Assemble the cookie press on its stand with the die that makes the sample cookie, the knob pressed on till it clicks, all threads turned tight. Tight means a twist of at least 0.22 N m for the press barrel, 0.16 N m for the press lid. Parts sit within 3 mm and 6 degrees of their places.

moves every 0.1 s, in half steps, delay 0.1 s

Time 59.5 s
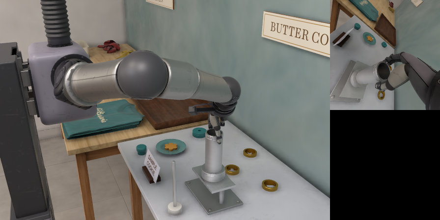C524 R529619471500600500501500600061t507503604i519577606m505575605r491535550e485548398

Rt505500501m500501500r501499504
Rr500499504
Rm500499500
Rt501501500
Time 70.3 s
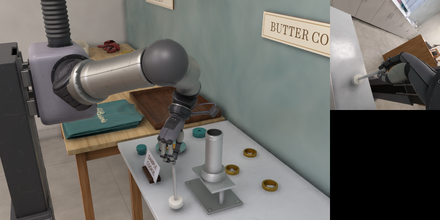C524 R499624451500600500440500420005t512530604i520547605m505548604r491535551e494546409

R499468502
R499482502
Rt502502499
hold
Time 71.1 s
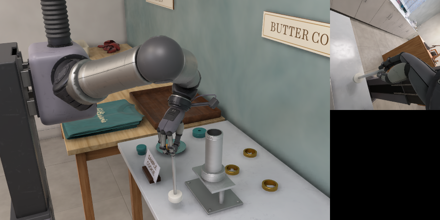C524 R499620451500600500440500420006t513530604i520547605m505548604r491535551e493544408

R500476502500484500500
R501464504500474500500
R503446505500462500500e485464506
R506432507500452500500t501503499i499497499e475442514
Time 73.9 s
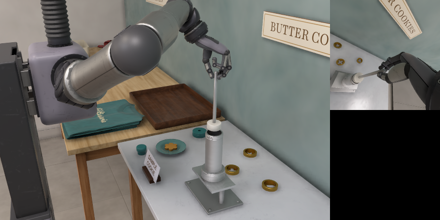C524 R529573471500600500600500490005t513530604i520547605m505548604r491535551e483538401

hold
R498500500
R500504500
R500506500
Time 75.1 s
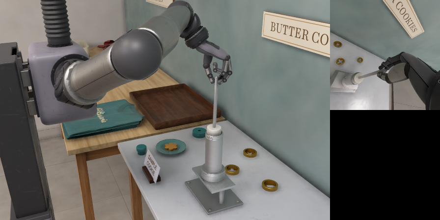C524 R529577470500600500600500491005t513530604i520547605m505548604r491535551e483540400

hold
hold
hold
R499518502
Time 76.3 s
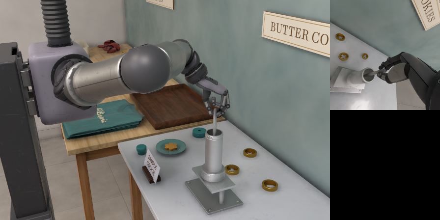C524 R529602471500600500600500491005t513530604i520547605m505548604r491535551e486546400

R497534503
R499518502
hold
hold
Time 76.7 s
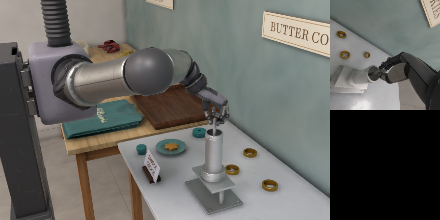C524 R529608471500600500600500491005t513530604i520547605m505548604r491535551e488548401

hold
Rt500501500i500499500
Rt500499500i500499500
Rt500498500i500502500m500502500
Rt500497500i500503500m500503500
Rt500496500i500505500m500505500
Rt500495500i500507500m500505500r500500501
Rt500496500i500506500m500505501r500499503
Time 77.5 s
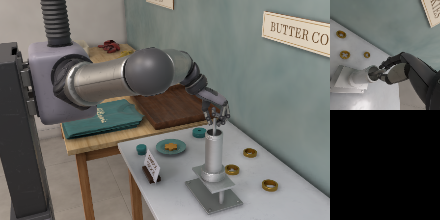C524 R529608471500600500600500491012t513527604i520551605m505552604r491535551e488548401

Rt500497500r500499504
hold
Ri500501500r500500502
hold
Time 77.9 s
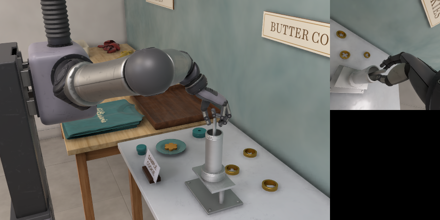C524 R529608471500600500600500491021t512523604i520556605m505556605r491534555e488548401

hold
R499476502500498500500
R498456509500494500500t500496500i500503500m500503500e493496496
R498456546500486500500e510474524
R498476589500478500500t500495500i500504500m500505500e536458566
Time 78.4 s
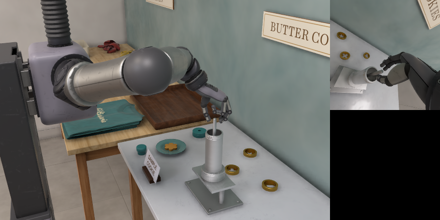C524 R529604472500600500600500494025t512520604i520559605m505558605r491534555e488546401

R499508628500472500500t500496500i500504500m500504500e557450604
R499532646500468500500t500496500i500504500m500504500e565462622
R498550650500468500500t500496500i500504500m500504500e564478633
R495560649500468500500t500496500i500504500m500504500e560498634
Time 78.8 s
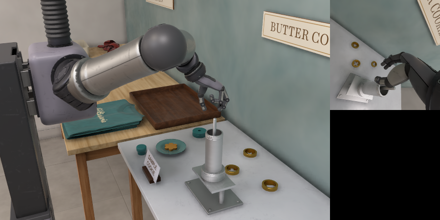C524 R529607494500600499599500511035t512516604i520563605m505563605r491534555e498539420

R495566645502468500500t500495501i500505500m500505500
R495568645502466500500
R496572643502466500500t500495500i500505500m500505500
R496574643502466500500i500503500m500503500
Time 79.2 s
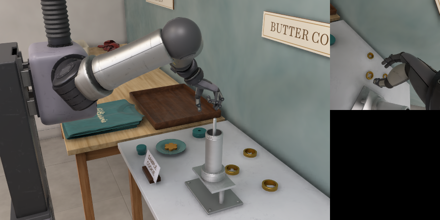C524 R529618518500600499596500529045t512511605i520568605m505568605r491534555e505542442

R498576640502468500500t501494500i500505500m500505500
R497578638502468500500t501496500i500503500m500503500e510568621
R499582636502468500500t500494500i500506500m500506500e502578615
R498586634502466500500t500497500i500503500m500504500e492584609
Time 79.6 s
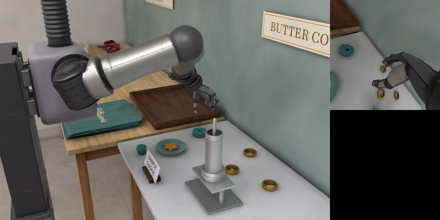C524 R529631541500600499589501546055t513505604i520573605m505573605r491534555e508552463

R499590630502466500500t500494500i500506500m500506500e482590607
R498594626501468498500t500496500i500503500m500503500e469594604
R499594611501470498500t500494500i500505500m500505500
R499592593501472498500
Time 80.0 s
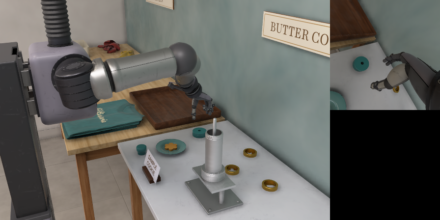C524 R528646562499600499578501562066t512500604i520579605m505579605r491534555e503567481

R500576562501478498500t500497500i500503500m500504500
R502558534501484498500m500502500
R503534514
R501516504
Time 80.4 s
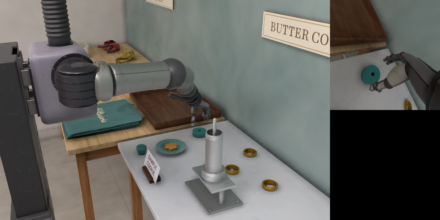C524 R528658571500600500571500570073t512497604i520582605m505582605r491534555e498579489

hold
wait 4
R500498498
hold
R500498498
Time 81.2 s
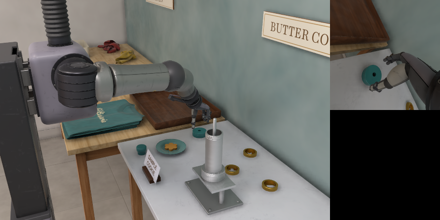C524 R529658571500600500571500570073t512497604i520582605m505582605r491534555e498579489

hold
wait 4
R498510499
R496522499
R496534499
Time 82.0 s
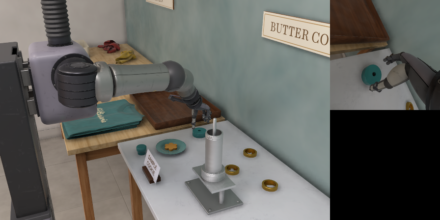C524 R529660570500600500571500570073t512497604i520582605m505582605r491534555e498580489

R496540499
R498540499
R496534499
R498522500
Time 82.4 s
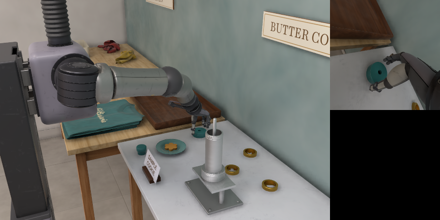C524 R528666570500600500571500570073t512497604i520582605m505582605r491534555e495585490

R498510500
hold
Rt500504500i500496500m500496500
Rt500512500i500488500m500488500
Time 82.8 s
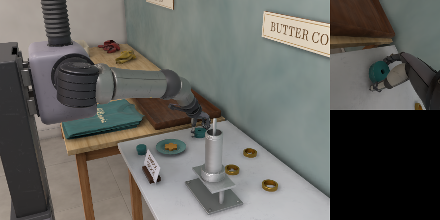C524 R528668570500600500571500570071t512497605i520581605m505581605r491534555e495586491

Rt500512500m500488500
Rt500511500i500490500m500489500
Rt500506500i499499500m500498500
Rt501517499i499494500m500494499r500500498
Rt502528496i499489499m500489497
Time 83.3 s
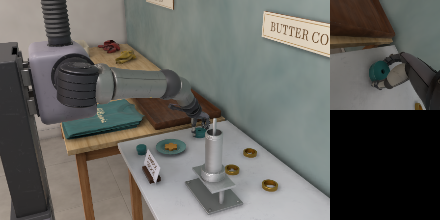C524 R528668570500600500571500570054t512505605i520572606m505572605r491534555e495586491

Rt502528495i499487499m500487497r500500498
Rt502530494i499484498m500484497r500500498
Rr500500498
Rr500500498
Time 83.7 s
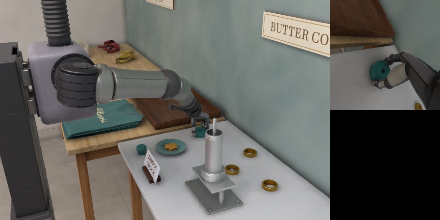C524 R528668570500600500571500570052t513507605i520572605m505572605r491534552e495586491

Rr500500498
hold
Rr500501498
hold
R498490500
R498476500r500501498
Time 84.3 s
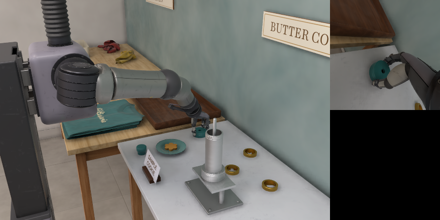C524 R528668570500600500571500570052t513507605i521571605m505572605r491535549e495586491

R500460500
R500448498
R500448498
R498454499
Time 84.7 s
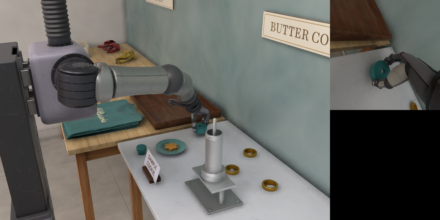C524 R528661570500600500571500570052t513507605i521571605m505572605r491536547e497580489

R498466500
hold
hold
hold
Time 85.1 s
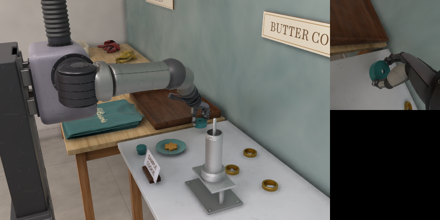C524 R528656570500600500571500570052t513507605i521571605m505572605r491536547e498577488

hold
R499478494500502500500
R498456484500506500500
R501426461500510500500
R501408434500514500500e539416429
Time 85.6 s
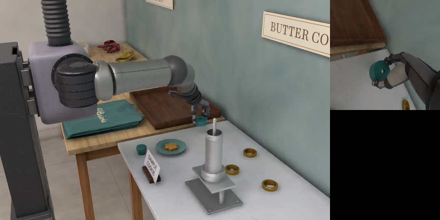C524 R528651568500600500573500568052t513507605i521571605m505572605r491536547e501572486

R504396409500516500500e542410408
R503396390500518500500
R505398382500520500500
R504404376498520500500
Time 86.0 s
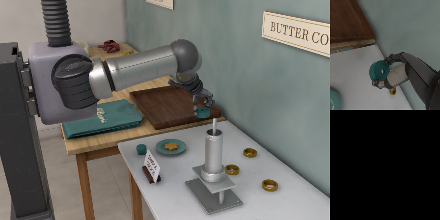C524 R530634552501600500579499561052t513507605i521571605m505572605r491536547e507557469

R505410372498520500500
R504414368498518500500
R506418365499518502500
R505420363499520502500e477456364
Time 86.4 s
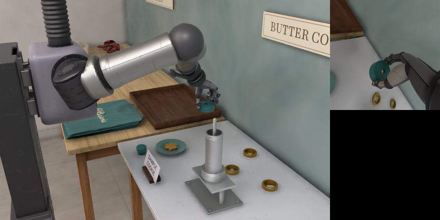C524 R531619530501600500586499552052t513507605i521571605m505572605r491536547e507544449

R505424363499520502500
R505426361498520500500
R507430361498518500500
R507432361498518500500
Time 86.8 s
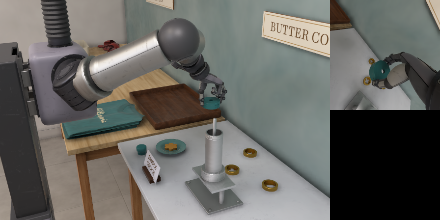C524 R532607507501600500591499542052t513507605i521571605m505572605r491536547e500539426

R506436359498520500500
R506438359498520500500
R505446363498518500500
R505456372499516502500
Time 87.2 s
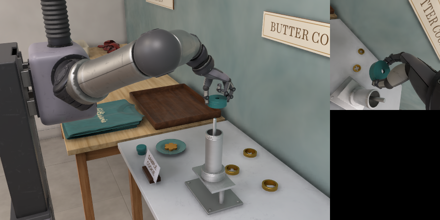C524 R533596483501600500595499531052t513507605i521571605m505572605r491536547e489543404

R505474396499514502500
R503490425498510500500
R503500458498506500500
hold
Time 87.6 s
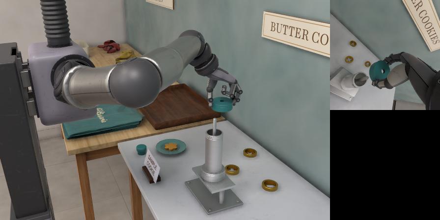C524 R534593469500600500597500525052t513507605i521571605m505572605r491536547e481552393

hold
R498500500
hold
hold
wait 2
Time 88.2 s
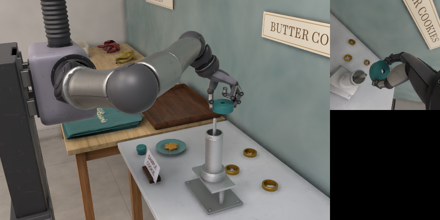C524 R534594468500600500597500525052t513507605i521571605m505572605r491536547e481553393

hold
hold
hold
R499500504
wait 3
R491508506
R482520512
